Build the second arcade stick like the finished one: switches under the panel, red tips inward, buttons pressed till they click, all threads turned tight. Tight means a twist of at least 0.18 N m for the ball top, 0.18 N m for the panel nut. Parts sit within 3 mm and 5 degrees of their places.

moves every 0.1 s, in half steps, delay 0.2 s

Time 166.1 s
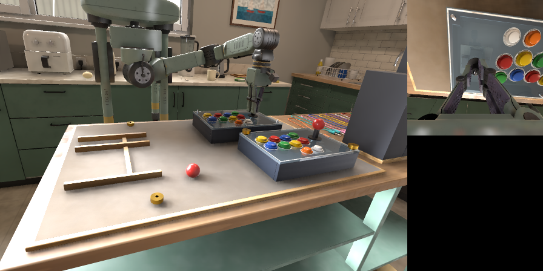C521 R555549460500600499412500453014e511507537

hold
hold
hold
hold
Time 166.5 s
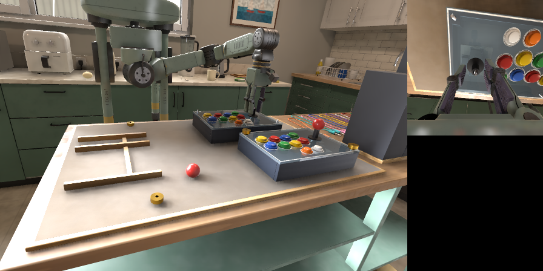C521 R555549460500600499412500453043e511507537

R500490500
R501462497
R494448485500494500500
R476460456500482500500
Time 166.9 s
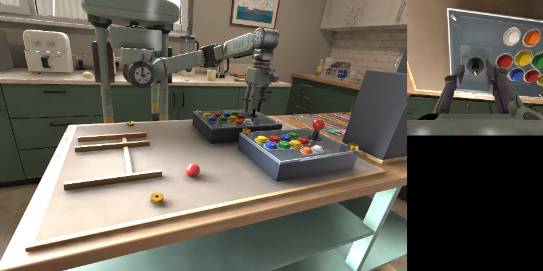C521 R555548460500600499412500453044e511507537

R458482427500470500500
R447500408500462500500
R444510401500458500500
R441514400500456500500
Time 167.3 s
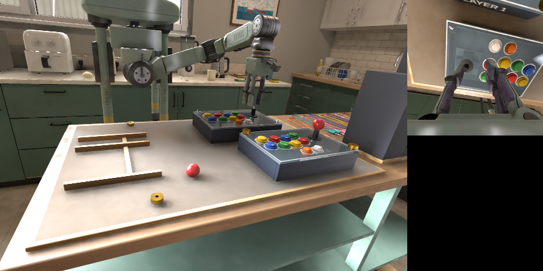C521 R550540451500600499418500442044e512501531

R440514398500456500500
R443512399500458500500
R443510399498458501500
R440512398498456501500e514506413
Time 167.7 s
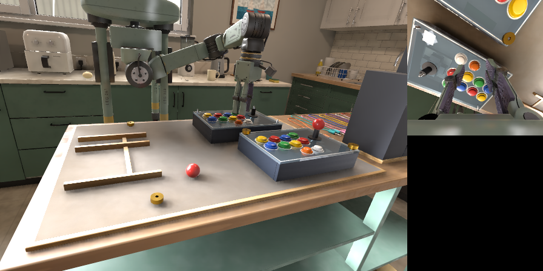C521 R537543429500600500441500419044e515496516

R443516399500456500500e514520408
R443520399498456501500e504510407
R443520399498456501500e493500408
R441520400500456500500
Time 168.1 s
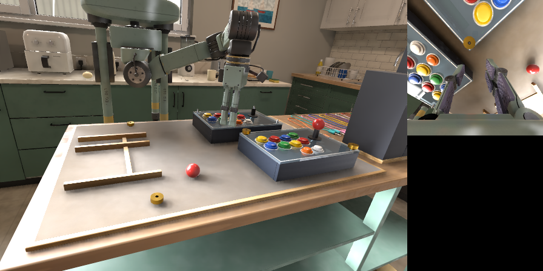C521 R525546407500600500470500405044e518496496

R441524400499458498500
R443526399497458499500
R447524408498460501500
R457520426498468501500
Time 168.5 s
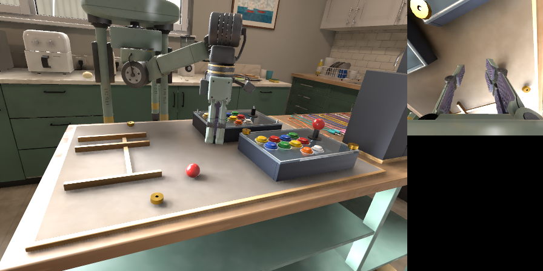C521 R512551385500600501502501400044e515496475

R468516445497476499500
R486508474
hold
R503500501500500500500
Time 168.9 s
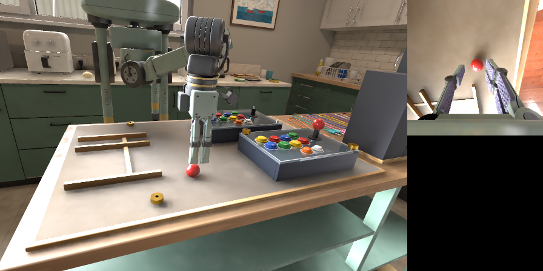C521 R502555368500600500527500404044e509497458

hold
hold
R499510503
R497524504
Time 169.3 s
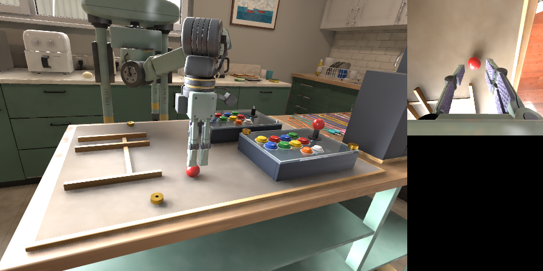C521 R502555367500600500528500404044e509498457

R497540504
R500546500
R500534500
R500516500
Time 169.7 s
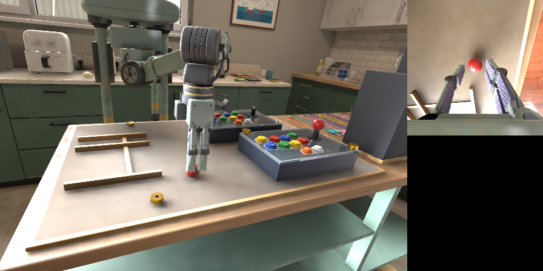C521 R501562368500600500528500404044e510501457

hold
R500500500
hold
R500500500
R500500500500500500478
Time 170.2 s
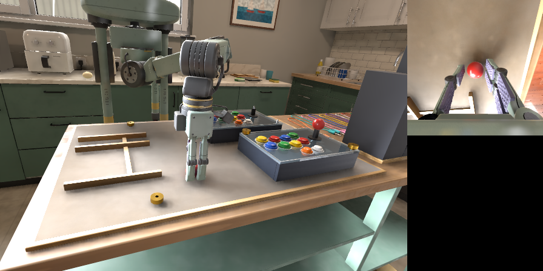C521 R501565368500600500528500404044e511502457

hold
hold
hold
hold
hold
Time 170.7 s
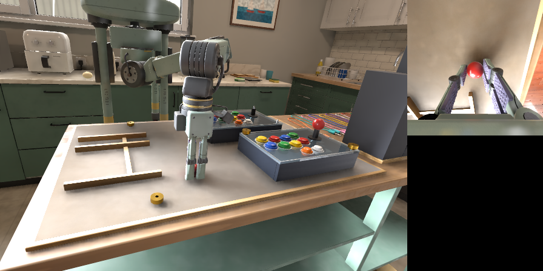C521 R501565368500600500528500404033e511502457

hold
hold
R500496500
R500478500
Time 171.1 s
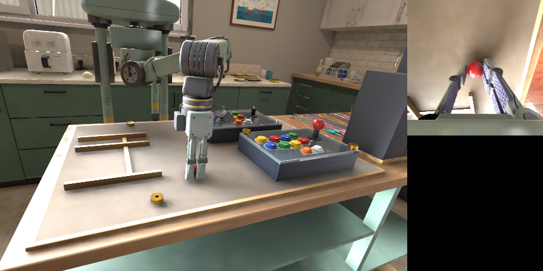C521 R501565368500600500528500404032e511502457

R503460505500498500500
R520460532501486502500
R537468564501472502500e525494562
R549468585500462500500e534504584
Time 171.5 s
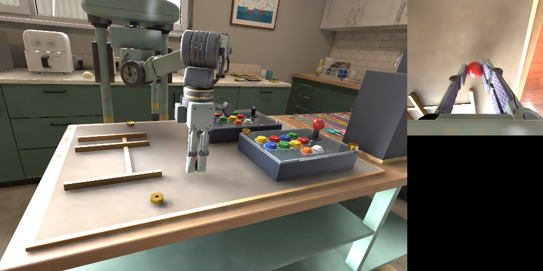C521 R502559369500600500530500405032e510499458

R555468596502458499500
R557466601503456501500e519488597
R556468599501458502500e517504593
R558470598501458502500e511502594
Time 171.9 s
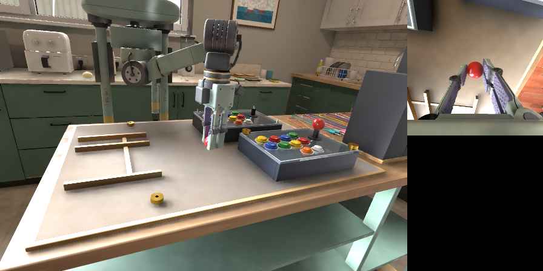C521 R513552388500600500556499417032e516497476

R558472598503456501500e501490589
R559474600503456501500
R557478601502456499500
R558480603502456499500
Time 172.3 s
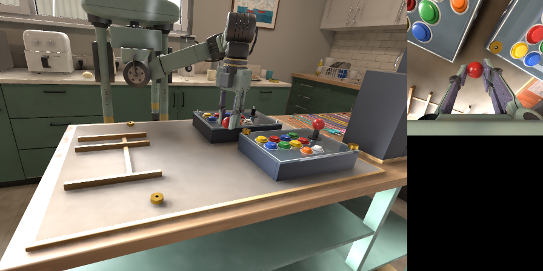C521 R527545412500600500582500443032e517496501

R560480602501456502500e482494580
R559482600501456502500e484506575
R560486602502456499500e479504571
R556486599502456499500e474496565
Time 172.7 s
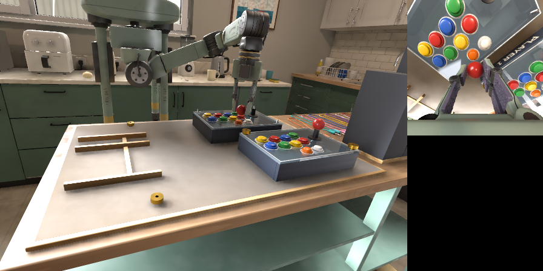C521 R538541432500600500595500470032e514494516

R555484597500456500500e474494557
R551490584500464500500
R538498566502472499500
R522500536503484501500
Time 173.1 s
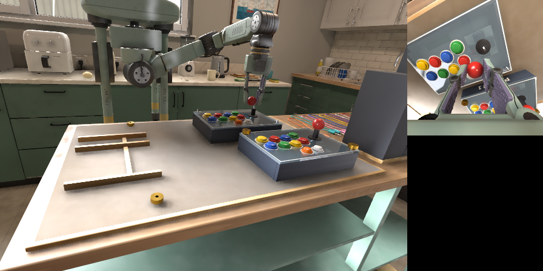C521 R551538454500600499600500502032e509494531

hold
R500500500
hold
hold
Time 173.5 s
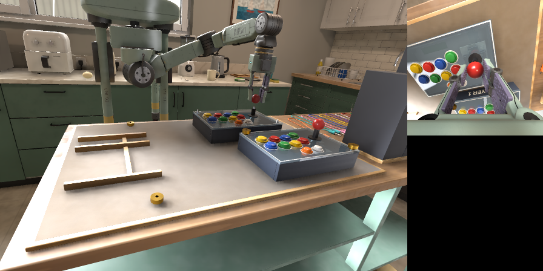C521 R555538460499600500599501512032e507494535

hold
R499508498499500498500
R499514498
R500514500
R500512500
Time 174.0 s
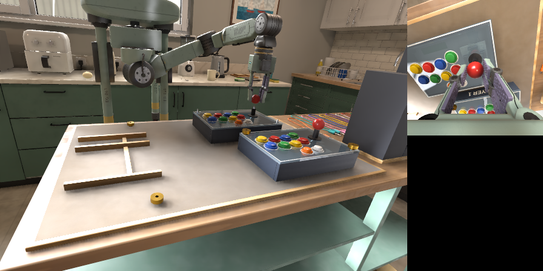C521 R554539460500600500599500512032e507494535

R500508500
hold
hold
hold
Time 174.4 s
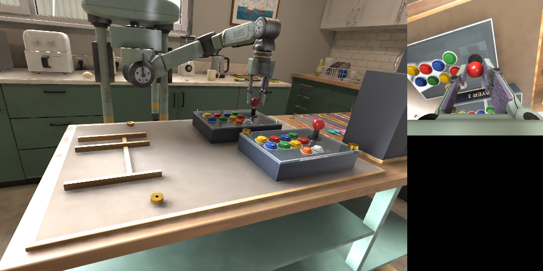C521 R554541460500600500599500512032e507495536

R500506500
R500512500500508500500
R500508500500548500500
R500504500500592500500
R500504500500612500500
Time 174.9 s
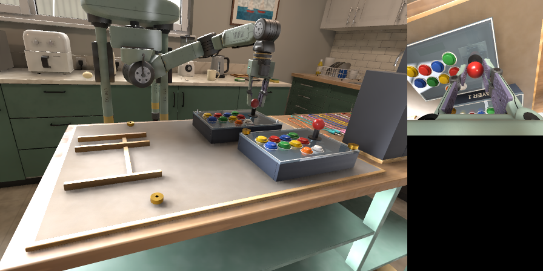C521 R554543460500600500600500505032e508497536

R502504499500614500500
R502504499500616500500
R502504499499616498500e503510501
R501504497499618498500
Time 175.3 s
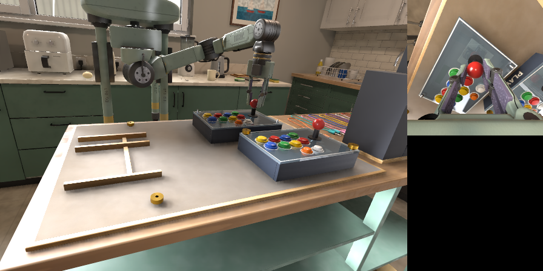C521 R554543460500600500578500438032e510501536

R501504497500616500500
R501504497500618500500e498496501
R501504497499616498500
R501504497499616498500e503508501
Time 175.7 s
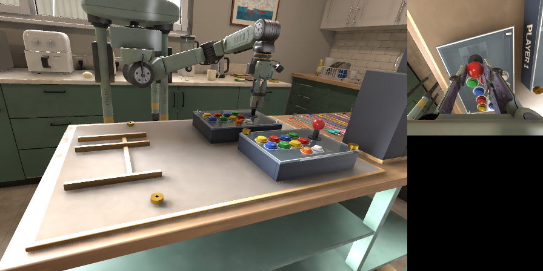C521 R554543460500600500492500400032e510503536

R501504497500616500500e498496501
R501504497500616500500
R501504497500616500500e502506499
R501504497500620500500e499496498
